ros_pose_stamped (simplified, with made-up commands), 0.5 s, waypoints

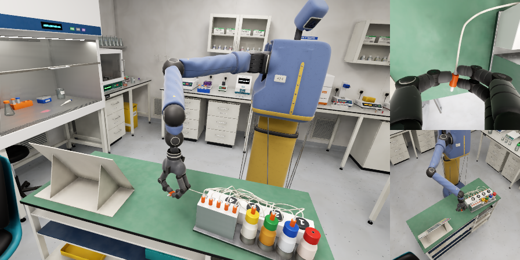R 887 -395 92, 9 5 -99, 13 99 6, 7, tips 0 -16 158, 15 12 159, -15 13 160. Base. Camera 1560 -60 718, -86 -32 -38, -38 92 6
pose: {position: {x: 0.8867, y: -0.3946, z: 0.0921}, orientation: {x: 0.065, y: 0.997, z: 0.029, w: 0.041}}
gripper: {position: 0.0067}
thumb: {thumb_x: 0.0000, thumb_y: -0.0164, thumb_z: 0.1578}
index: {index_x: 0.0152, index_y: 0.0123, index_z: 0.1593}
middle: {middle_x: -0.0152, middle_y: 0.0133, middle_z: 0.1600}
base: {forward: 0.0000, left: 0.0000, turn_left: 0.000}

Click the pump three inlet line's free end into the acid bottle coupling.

pose: {position: {x: 0.7694, y: -0.3702, z: 0.2123}, orientation: {x: 0.120, y: 0.961, z: 0.192, w: 0.156}}
gripper: {position: 0.0000}
thumb: {thumb_x: 0.0000, thumb_y: -0.0020, thumb_z: 0.1496}
index: {index_x: 0.0152, index_y: 0.0012, index_z: 0.1528}
middle: {middle_x: -0.0152, middle_y: 0.0008, middle_z: 0.1530}
base: {forward: 0.0000, left: 0.0000, turn_left: 0.001}
